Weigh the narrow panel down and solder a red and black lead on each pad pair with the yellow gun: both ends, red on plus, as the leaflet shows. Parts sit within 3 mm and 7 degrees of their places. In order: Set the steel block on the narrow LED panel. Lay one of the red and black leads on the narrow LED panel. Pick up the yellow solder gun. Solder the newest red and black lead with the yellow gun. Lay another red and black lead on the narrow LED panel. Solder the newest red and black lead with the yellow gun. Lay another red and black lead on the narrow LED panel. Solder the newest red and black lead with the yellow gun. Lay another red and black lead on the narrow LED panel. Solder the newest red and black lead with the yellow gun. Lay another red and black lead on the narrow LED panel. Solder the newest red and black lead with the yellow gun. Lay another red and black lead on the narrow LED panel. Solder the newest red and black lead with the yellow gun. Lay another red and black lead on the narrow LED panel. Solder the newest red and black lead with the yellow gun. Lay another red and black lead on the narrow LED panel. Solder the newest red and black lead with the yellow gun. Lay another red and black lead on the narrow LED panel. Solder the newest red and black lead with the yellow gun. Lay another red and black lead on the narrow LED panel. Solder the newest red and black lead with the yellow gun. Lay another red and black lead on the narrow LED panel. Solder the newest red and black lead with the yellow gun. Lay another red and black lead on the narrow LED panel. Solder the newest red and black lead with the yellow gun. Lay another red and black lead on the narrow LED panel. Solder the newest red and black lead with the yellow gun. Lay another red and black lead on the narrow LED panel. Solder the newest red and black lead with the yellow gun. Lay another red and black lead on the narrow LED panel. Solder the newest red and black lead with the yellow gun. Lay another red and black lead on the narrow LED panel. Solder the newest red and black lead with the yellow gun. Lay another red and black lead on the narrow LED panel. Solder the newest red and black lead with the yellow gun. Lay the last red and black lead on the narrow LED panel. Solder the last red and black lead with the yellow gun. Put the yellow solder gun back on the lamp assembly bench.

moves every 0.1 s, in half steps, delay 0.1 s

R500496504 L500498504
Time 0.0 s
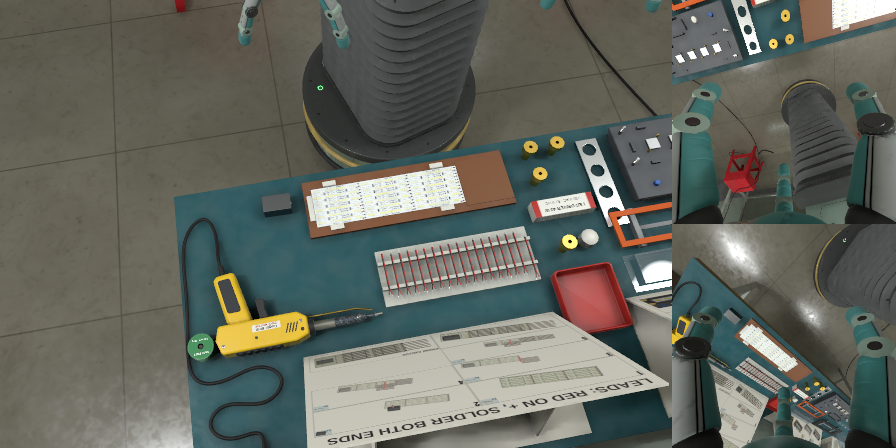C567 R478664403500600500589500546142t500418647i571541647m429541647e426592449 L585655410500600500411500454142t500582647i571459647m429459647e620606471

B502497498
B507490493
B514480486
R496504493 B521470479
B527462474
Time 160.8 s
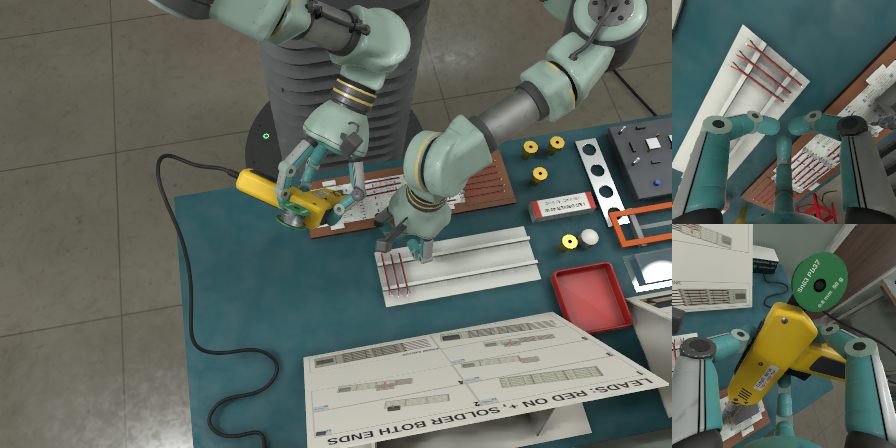C567 R483686338460557428413500549064t500458646i533519646m466520646e456604369 L523726336495600496400496508013t500514633i512493633m487493633e577650384

R488448491 L501506444509448491500
R481440483 L497510458505464493500
R471446468e446478502 L494512476503482496500
R463462459e442492493 L493510492
R462480457e451502490 L496506500
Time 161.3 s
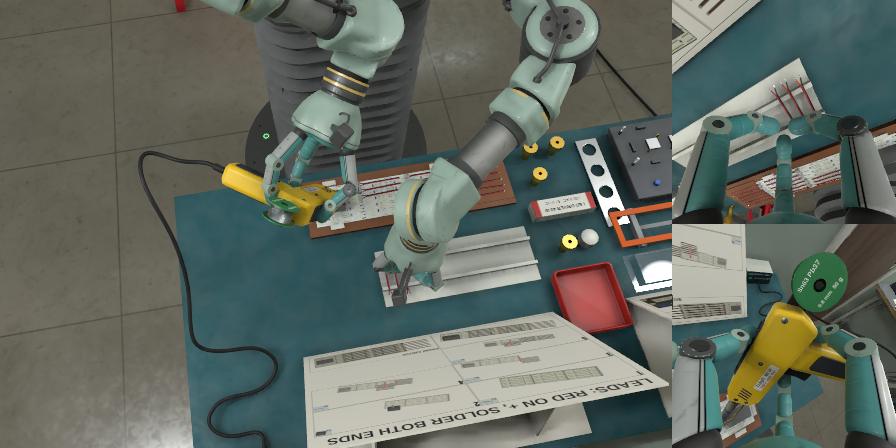C567 R478675332460557428413500549064t500458646i533519646m466520646e446598371 L523728327500600501402500481013t500514633i512493633m487493633e565652380

R472490465 L498502501
R485494481
hold
hold
hold
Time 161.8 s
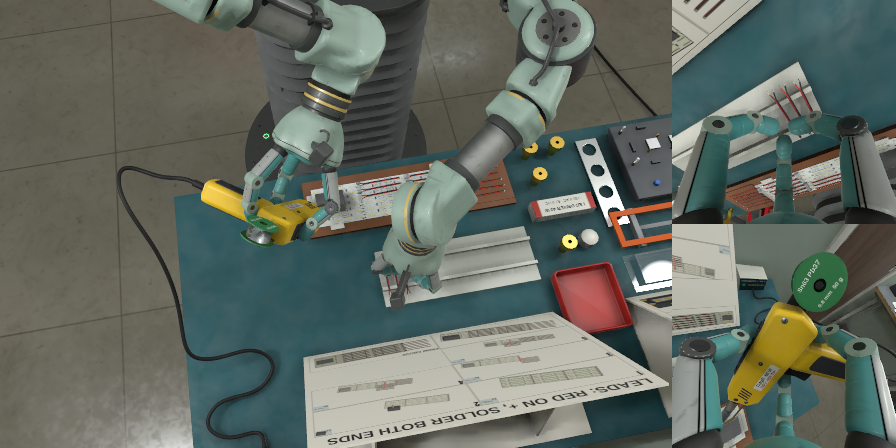C567 R474674327460557428413500549064t500458646i533519646m466520646e441598370 L522729327500600500402500482013t500514633i512493633m487493633e565652380

hold
L500506504
L500516504
L500520504
L499516503
L501510502
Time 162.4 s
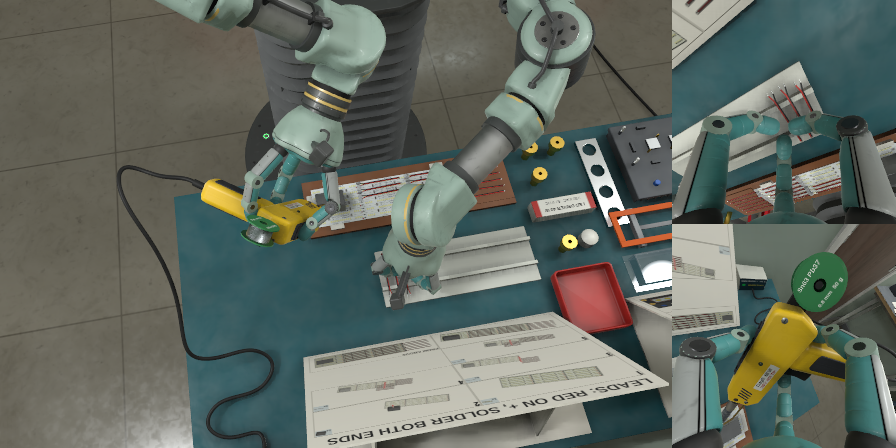C567 R474675327460557428413500549064t500458646i533519646m466520646e442598370 L522732327500600500402500481013t500514633i512493633m487493633e565654380

L502508503
L505504504
L505502504
L507502505
Lt500496501i496502500m504502500
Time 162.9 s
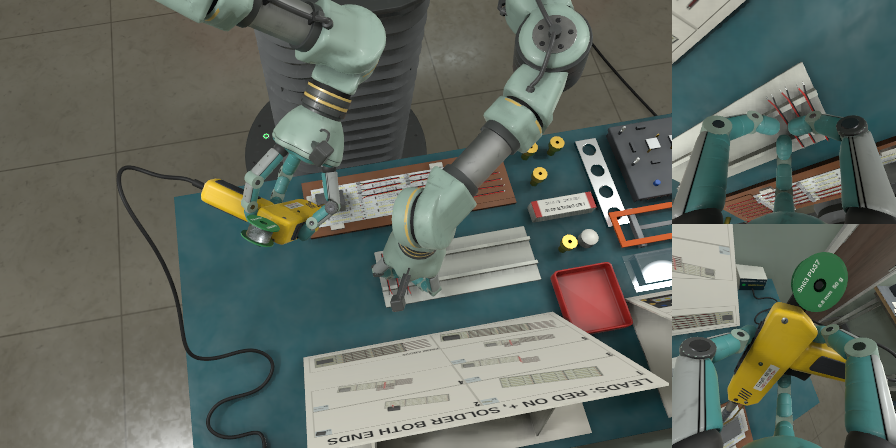C567 R474674327460557428413500549064t500458646i533519646m466520646e442598370 L523733327500600500402500482012t500514632i512493633m487493633e565655381

L505502504t500496501i495503500m505503500
Lt500496501
Lt500496500i495503499m505503499
Lt500501500i495503499m505503499
Lt500500499i499501499m501501499
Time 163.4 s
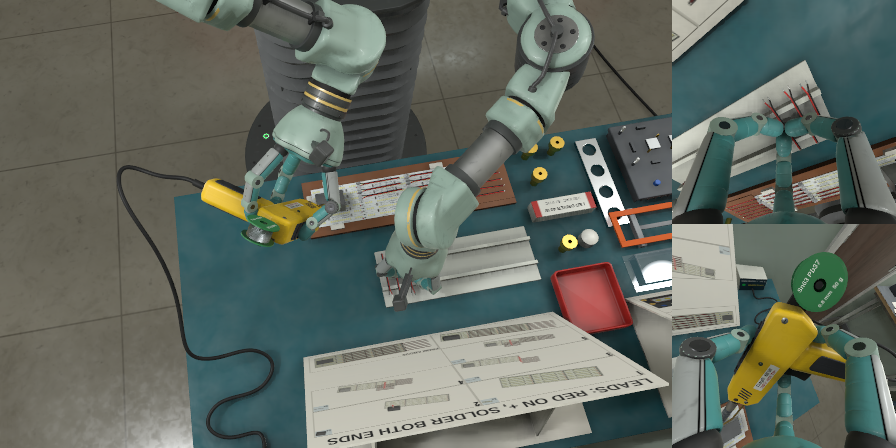C567 R474674327460557428413500549064t500458646i533519646m466520646e442598370 L524734327500600500402500482002t500510633i507495633m492495633e566655381

Lt500497498i497502497m503502497
Lt500495498i496503496m504503496
R499496503
L500494504500502500500
L500486504500508500500
L498474513500524500500
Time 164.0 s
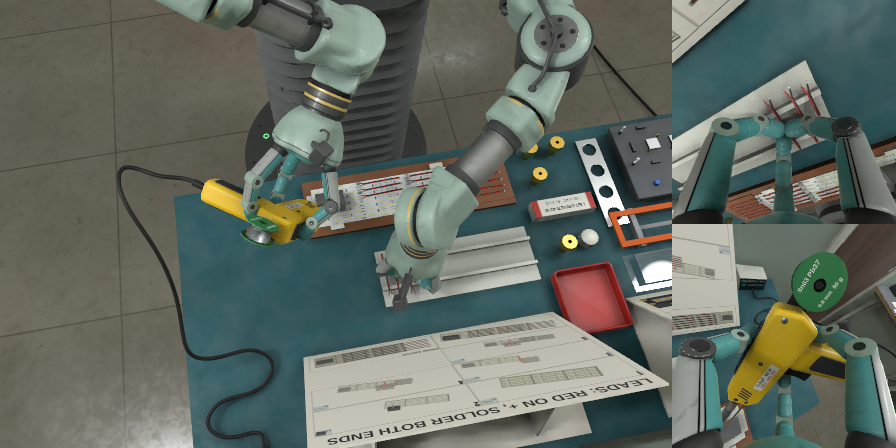C567 R474675327460557428413500549064t500458646i533519646m466520646e441598370 L524734327500600500402500482001t500509632i507496632m493496632e566655381

L494462522500544500500
L487462543500568500500
L482470563500588500500
L478482576500600500500
L477490582500606500500
